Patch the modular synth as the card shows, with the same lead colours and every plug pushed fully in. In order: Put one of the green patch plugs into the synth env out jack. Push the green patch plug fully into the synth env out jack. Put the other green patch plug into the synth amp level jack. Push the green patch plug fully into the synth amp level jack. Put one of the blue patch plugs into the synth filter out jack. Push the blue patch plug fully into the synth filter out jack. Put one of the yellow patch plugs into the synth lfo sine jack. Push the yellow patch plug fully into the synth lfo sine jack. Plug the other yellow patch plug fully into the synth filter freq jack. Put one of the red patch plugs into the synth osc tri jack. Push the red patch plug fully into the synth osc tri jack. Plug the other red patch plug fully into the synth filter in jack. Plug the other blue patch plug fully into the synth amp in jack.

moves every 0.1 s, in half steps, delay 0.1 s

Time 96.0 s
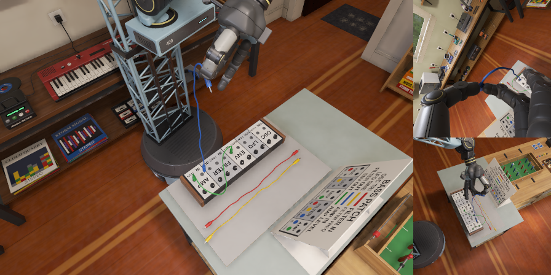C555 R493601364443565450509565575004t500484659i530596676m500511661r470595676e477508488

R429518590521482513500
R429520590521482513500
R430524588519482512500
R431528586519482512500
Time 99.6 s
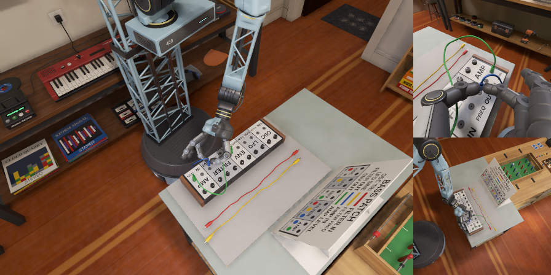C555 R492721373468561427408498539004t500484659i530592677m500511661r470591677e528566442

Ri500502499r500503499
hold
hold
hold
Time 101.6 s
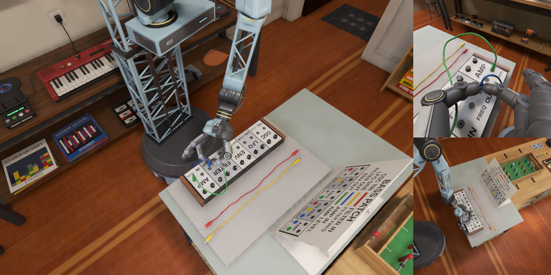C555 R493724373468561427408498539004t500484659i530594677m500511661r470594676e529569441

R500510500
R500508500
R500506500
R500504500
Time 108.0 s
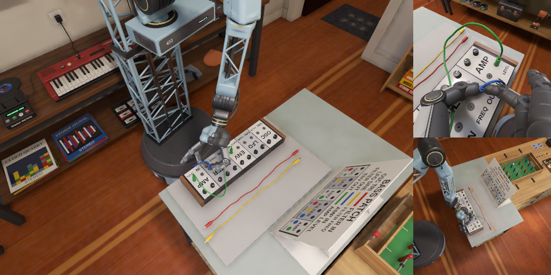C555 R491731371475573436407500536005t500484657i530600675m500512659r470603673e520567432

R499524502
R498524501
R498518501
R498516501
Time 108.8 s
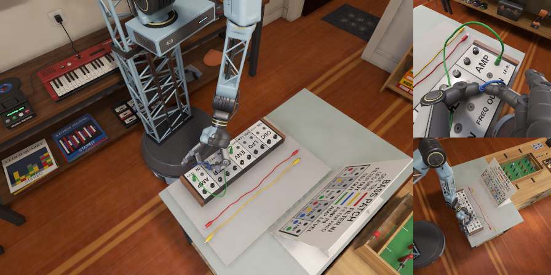C555 R492732371475573437407500536005t500484657i530598675m500512659r470602674e520568432

hold
hold
hold
hold
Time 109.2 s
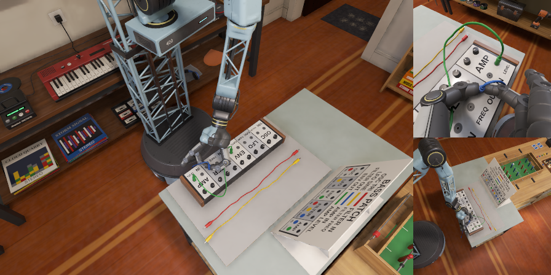C555 R492732371475573436407500536005t500484657i530598675m500512659r470602674e520568432

hold
hold
hold
hold
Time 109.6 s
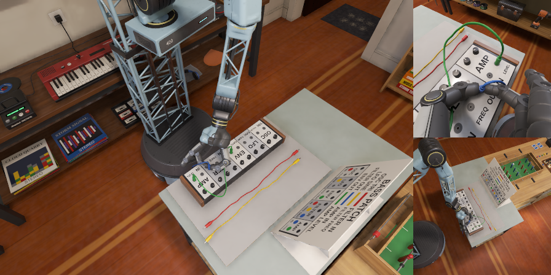C555 R492732371475573436407500536005t500484657i530598675m500512659r470602674e520568432

hold
hold
hold
hold
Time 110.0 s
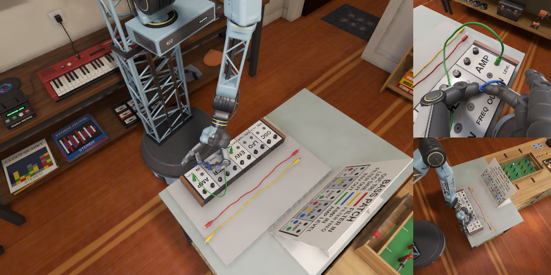C555 R492732371475573436407500536005t500484657i530598675m500512659r470602674e520568432

hold
hold
hold
hold
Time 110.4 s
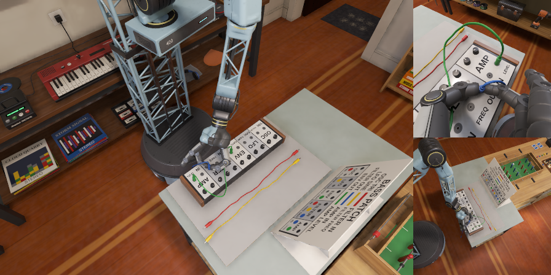C555 R492732371475573436407500536005t500484657i530598675m500512659r470602674e520568432

hold
hold
hold
hold
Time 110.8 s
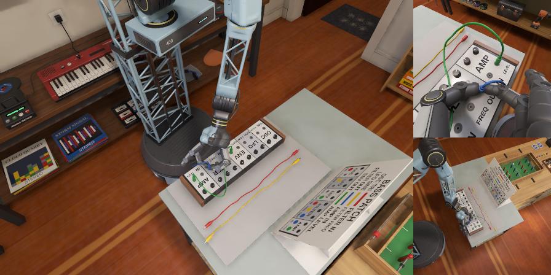C555 R492732371475573436407500536005t500484657i530598675m500512659r470602674e520568432

hold
hold
hold
hold
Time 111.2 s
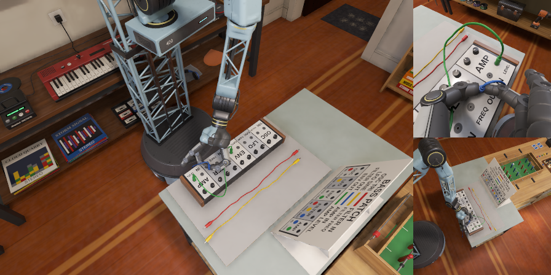C555 R492732371475573436407500536005t500484657i530598675m500512659r470602674e520568432

hold
hold
hold
hold
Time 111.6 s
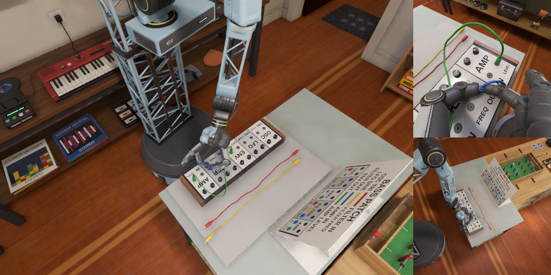C555 R492732371475573436407500536005t500484657i530598675m500512659r470602674e520568432

hold
hold
hold
hold
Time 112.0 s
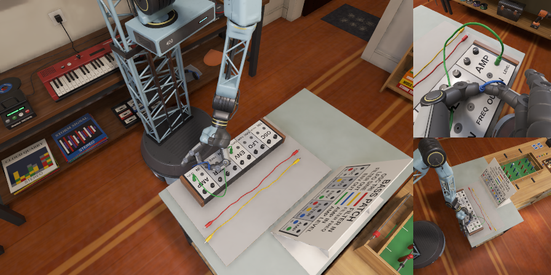C555 R492732371475573436407500536005t500484657i530598675m500512659r470602674e520568432

hold
hold
hold
hold
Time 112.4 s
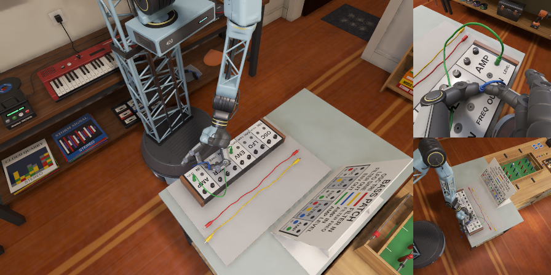C555 R492732371475573436407500536005t500484657i530598675m500512659r470602674e520568432

hold
hold
hold
hold
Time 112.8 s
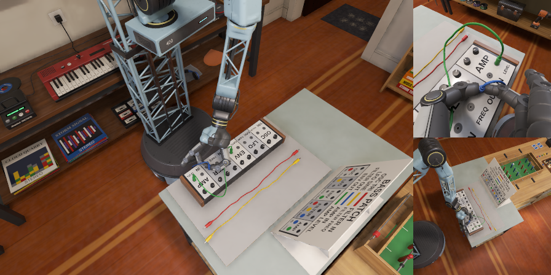C555 R492732371475573436407500536005t500484657i530598675m500512659r470602674e520568432

hold
hold
hold
hold
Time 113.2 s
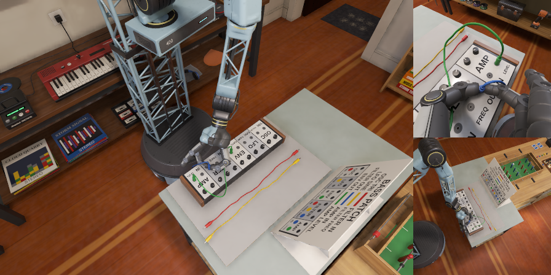C555 R492732371475573436407500536005t500484657i530598675m500512659r470602674e520568432

hold
hold
hold
hold
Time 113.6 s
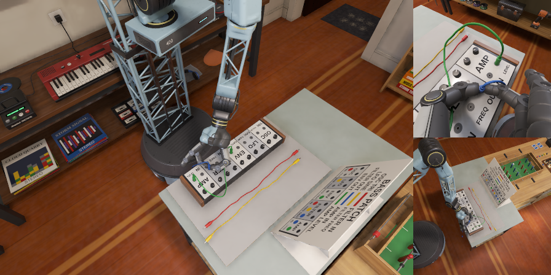C555 R492732371475573436407500536005t500484657i530598675m500512659r470602674e520568432

hold
hold
hold
hold
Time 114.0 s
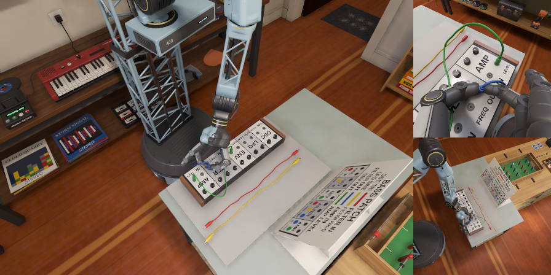C555 R492732371475573436407500536005t500484657i530598675m500512659r470602674e520568432

hold
hold
hold
hold
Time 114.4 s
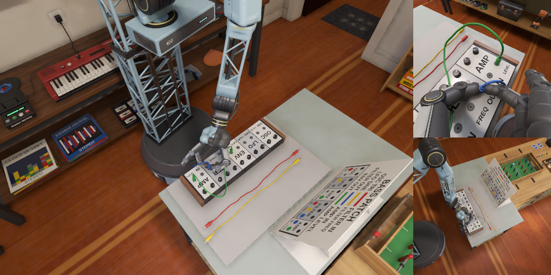C555 R492732371475573436407500536005t500484657i530598675m500512659r470602674e520568432

hold
hold
hold
hold
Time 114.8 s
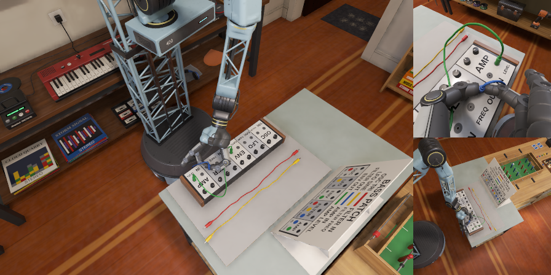C555 R492732371475573436407500536005t500484657i530598675m500512659r470602674e520568432

hold
hold
Rr500503498
Rt500514492i500504498m500477486
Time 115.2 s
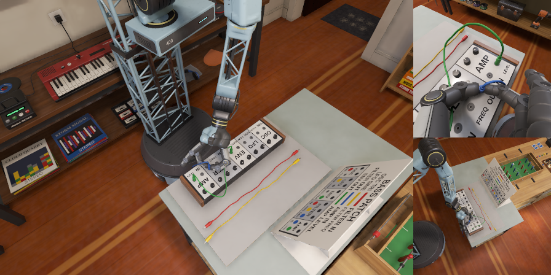C555 R492732371475573436407500536005t500484657i530598675m500512659r470602674e520568432

Rt500505497i500513492m500490494r500512492
Rt500497500i500519488m500504500r500521485
Rt500494501i500516489m500507501r500519487
Ri500512490m500508501
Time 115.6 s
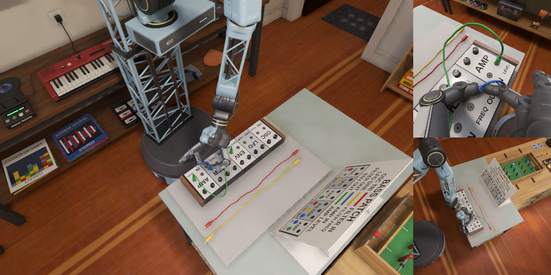C555 R492732371475573437407500536011t500481657i530616664m500515659r470616664e520568432

R498500499t500495501r500506495
Rt500498500m500502500r500506495
hold
Rt500501500m500499500
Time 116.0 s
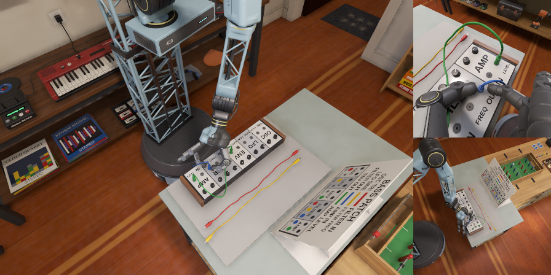C555 R491732371475573436407500536019t500478657i530617664m500520660r470624658e520568432

hold
R500498500
R500496500
hold
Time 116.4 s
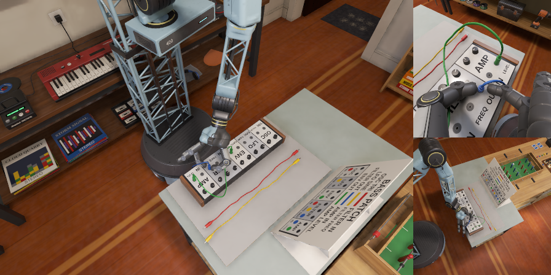C555 R491732371475573436407500536018t500478658i530617664m500520660r470624657e520568432

R500498500
R502486507
R506466514
R507442519
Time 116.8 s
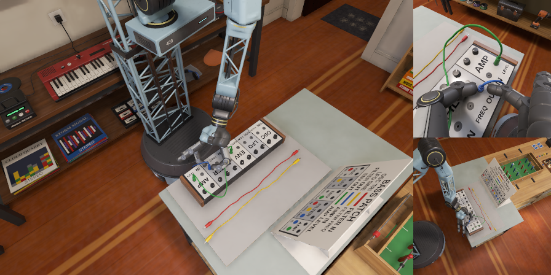C555 R492729372475573436407500536018t500478658i530617664m500520660r470624657e520564434

R507424517e482428545
R507408506
R507398496
R513394485
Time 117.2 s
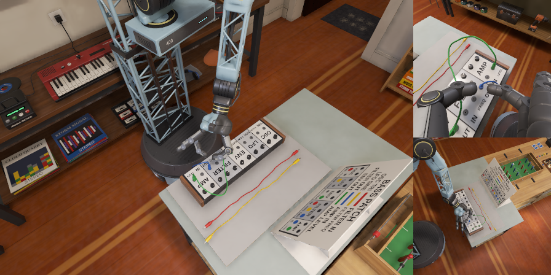C555 R493711374475573436407500536018t500478658i530617664m500520660r470624657e515548445

R520394477
R522420467497508495500
R525458459494520486500
R518490460493530481500
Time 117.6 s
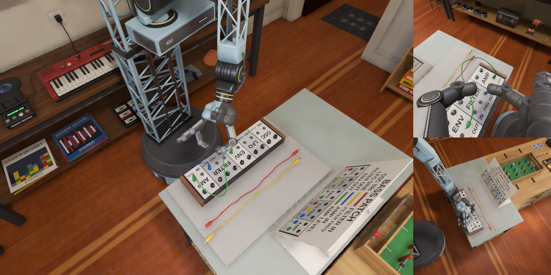C555 R497694368475573437409505542018t500478658i530617664m500520660r470624657e511537456

R510498466492532479500
R504498474490532478500
R501496477490532478500
R501498475490532478500
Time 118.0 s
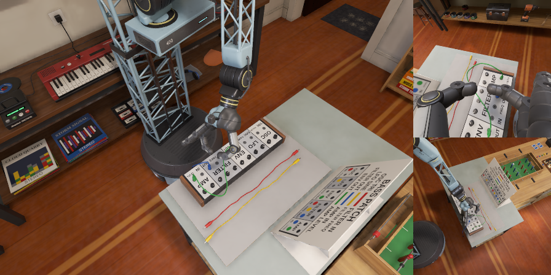C555 R499694362472574438423521560018t500478658i530617664m500519660r470624657e511539453

R501500477490532478500
R500500479490532478500
R499500481492532479500
R499500481492532479500
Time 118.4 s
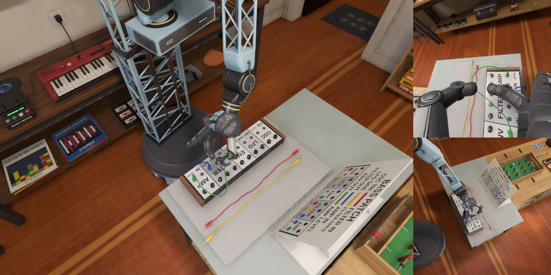C555 R499694358469574440443536574018t500478658i530617664m500519660r470624657e510540451

R497500480490532478500
R497498480489532480500
R499498481489532480500
R499500481489532480500
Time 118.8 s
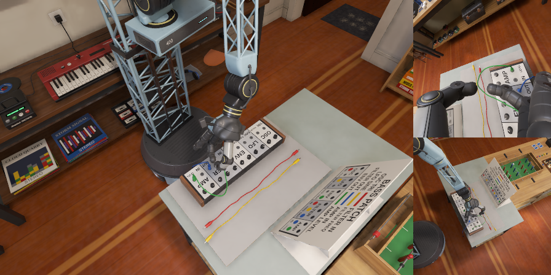C555 R498694354467575442468549581018t500478658i530617664m500519660r470624657e510541448

R499500481487532480500
R499500481487532480500
R497498480489532480500
R498498479489532480500
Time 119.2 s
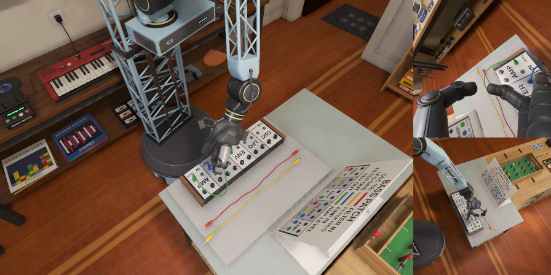C555 R498694350465575444495558581018t500478658i530617664m500519660r470624657e510542446

R498500479489534480500
R499500481487532480500
R499500481487532480500
R500500479487532480500
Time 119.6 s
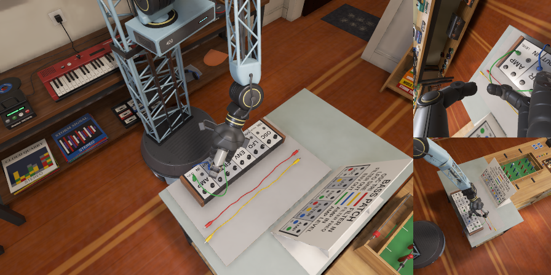C555 R498694346463575446522564574018t500478658i530617664m500519660r470624657e509544444

R501500477487532480500
R501500477487532481500
R501500477487532481500
R501502477487532481500
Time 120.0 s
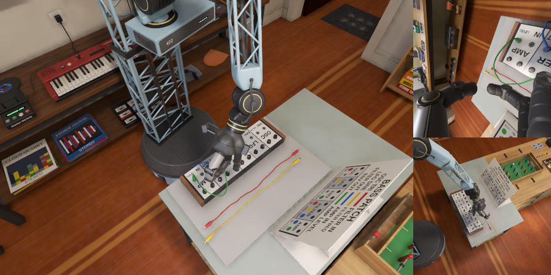C555 R498694341461576448547565560018t500478658i530617664m500519660r470624657e510546442

R501502477487532480500
R502504478487532480500
R502504478487532481500e496514484
R501508477487532481500
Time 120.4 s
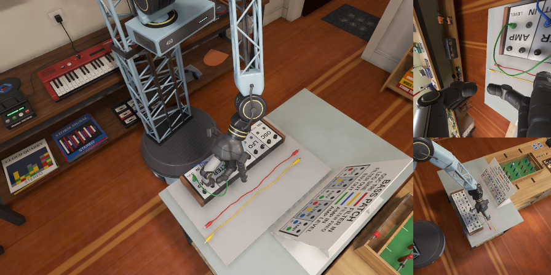C555 R498694337460577450567562540018t500478658i530617664m500519660r470624657e510549439

R501510475487532481500
R501512477485532481500
R502512478485532481500
R502514478484532483500
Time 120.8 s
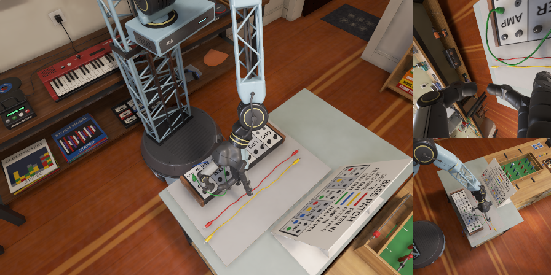C555 R498697332459577451582554517018t500478658i530617664m500519660r470624657e511553436

R501514475486532483500
R501518477485532481500
R499518477485532481500
R501520477484532483500
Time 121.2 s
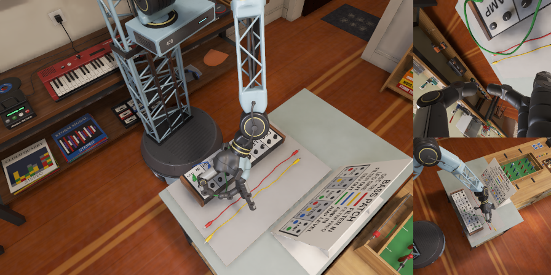C555 R498700327458577453590544491018t500478658i530617664m500519660r470624657e513559433

R501522477484532483500
R503526476484532483500
R501526477484532483500
R501528477484532483500
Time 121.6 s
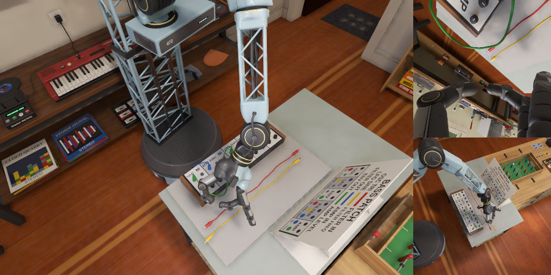C555 R498705322456577454589530466018t500478658i530617664m500519660r470624657e516566430

R501532477482532484500
R501534477482532484500
R501538477482530484500
R501548477484530485500
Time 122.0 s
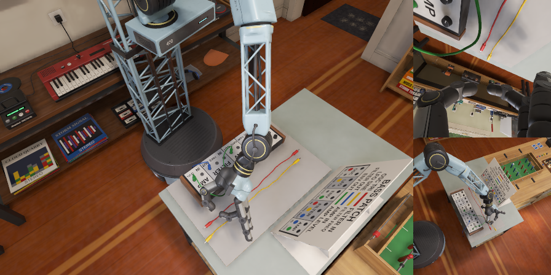C555 R498712318455577455581515443018t500478658i530617664m500519660r470624657e520575428

R501562477484530485500
R501572482485526487500
R500574485488520490500
R499562489490514493500
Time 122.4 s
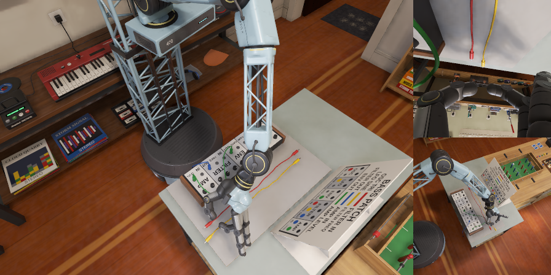C555 R499726314453577456570501428018t500478658i530617664m500519660r470624657e524590424

R498550491493510494500
R501534496495506496500
R501522498497504497500
R501512498
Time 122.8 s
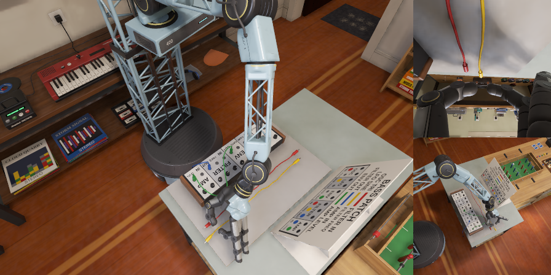C555 R499734312453576456565496424018t500478658i530617664m500519660r470624657e526598423

hold
R498502501500500500500
hold
hold
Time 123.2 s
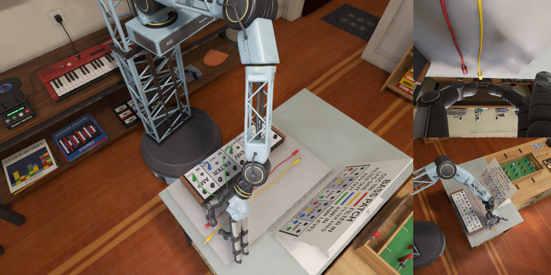C555 R498735312453576456565496424018t500478658i530617664m500519660r470624657e526598422

hold
R504504507501494498500
R509508517501488496500
R510512522499484496500
R509514519499484496500
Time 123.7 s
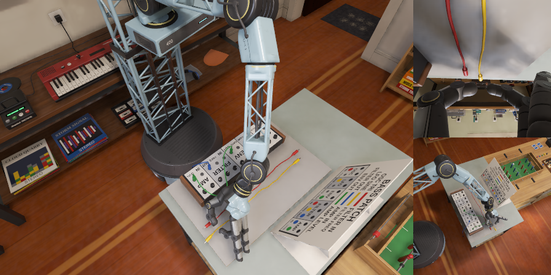C555 R500736314457577454569495428018t500478658i530617664m500519660r470624657e527597425

R507520517501486496500
R508524515501488496500
R503526509
R501526504
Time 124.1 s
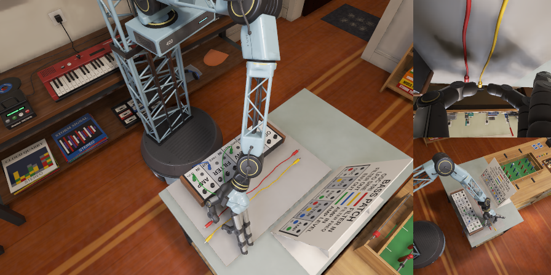C555 R501740318463578450575493434018t500478658i530617664m500519660r470624657e530598427

R498522499
R498518499i500506495
R495512494i500506495
R491510487i500506495
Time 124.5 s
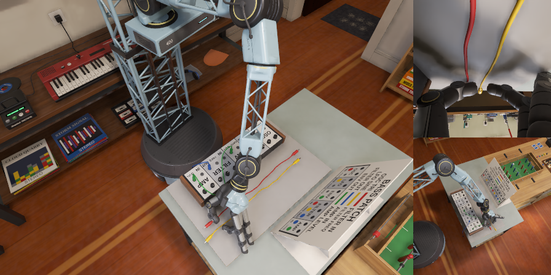C555 R501744318465579449575492435018t500478658i530619662m500519660r470624657e531601426

R486506483i500505495
R482504482i500504496
R480504482t500499501i500504496
R480506482t500498502i500505494
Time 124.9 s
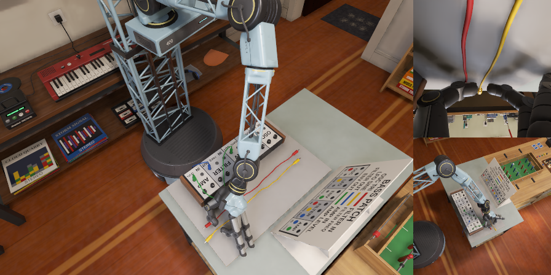C555 R499744315464579450575493435016t500480656i530624657m500519660r470624657e528602424

R480506484t500497503i500502498
R480506484i500501499
R480506484t500496503i500497503
R482506482
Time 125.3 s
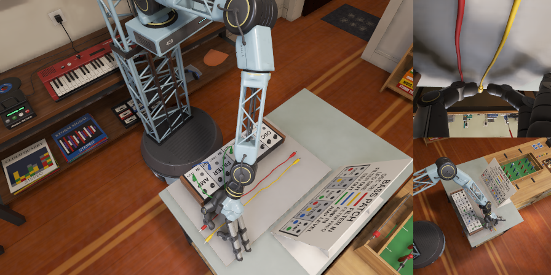C555 R496744312463579450575494434017t500479658i530625657m500519660r470624657e525602421

R486504485i500498502
R487504488
hold
R493506496i500498501
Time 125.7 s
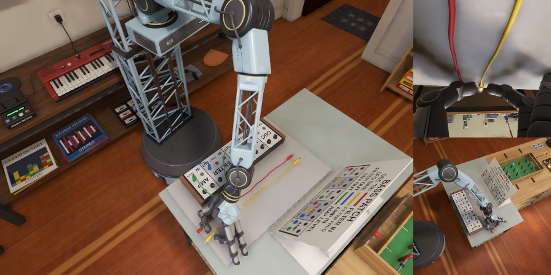C555 R493744309463579450575494434019t500477659i530624658m500519660r470624657e523603419

R497508497t500499500
Ri500501498
Rt500500501
Rt500500501i500499501
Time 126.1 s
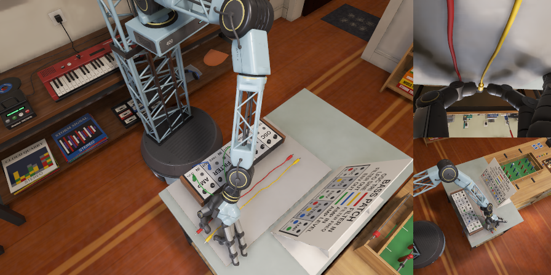C555 R493744309463579450575494434019t500477658i530624657m500519660r470624657e523603419

Rt500501500i500501500m500499500
R495502496t500505500i500500501m500496500
R495500496m500495500
R495502494t500505500m500495500
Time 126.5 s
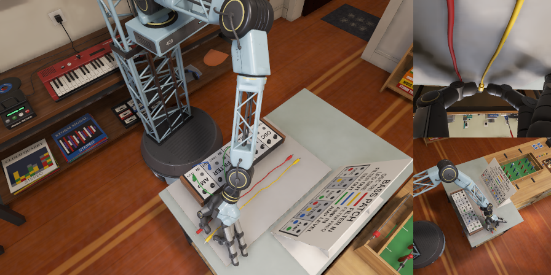C555 R493744309463579450575494434014t500480658i530626656m500517660r470624657e523603419

R497506497t500504500m500495500
Rt500504500m500495500
Rt500504500m500495500
Rt500504500m500495500
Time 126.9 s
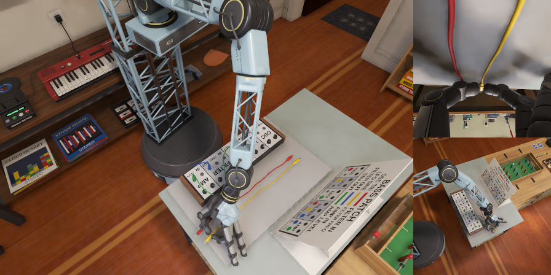C555 R493744309463579450575494434005t500484658i530625656m500512660r470624657e523603419

Rt500504498i500498502m500491495r500499501
Rt500510493i500495504m500481487r500496504
Rt500516489i500491508m500473479r500492507
R497500497t500517488r500491507
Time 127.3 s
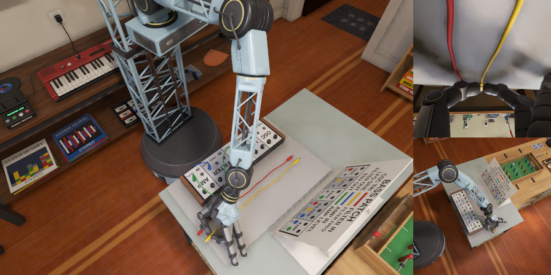C555 R493744309463579450575494434004t500484658i530624657m500511661r470622659e523603419

R497494497t500519488m500471479r500492506
R496488499i500490508r500492506
R496480501i500490508r500492505
R498474501i500489508r500492505
